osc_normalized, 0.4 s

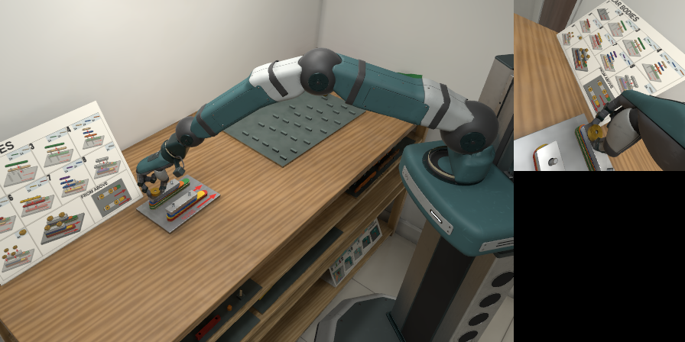R 737 -295 65, 0 0 -100, 91 -41 0, 7, tips 2 31 123, 21 61 125, 7 45 70. Base. Camera 715 676 924, -21 -74 -64, -97 24 3

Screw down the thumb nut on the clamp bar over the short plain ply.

[0.000, 0.000, 0.000, 0.000, 0.000, 0.000, 0.70, -0.010, -0.115, 0.024, -0.027, 0.113, 0.031, 0.000, 0.000, 0.000, 0.000, 0.000, -0.002]
